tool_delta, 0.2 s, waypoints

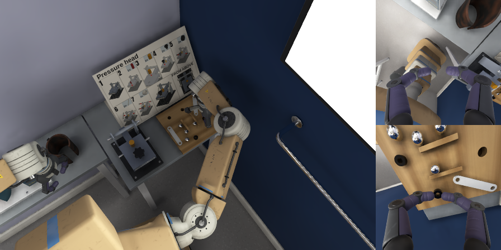R 70 1224 582, 0 100 0, -26 0 96, 12, tips 0 -15 129, 0 13 130. L -438 1055 276, 0 100 0, 35 0 94, 27, tips 0 22 130, 0 -21 131. Base. Camera 2080, 0 91 41, 100 0 0

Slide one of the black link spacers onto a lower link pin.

R531498480500500500488t500504499i500493496 L500499500501499500501t500500500i500500500 B500500500
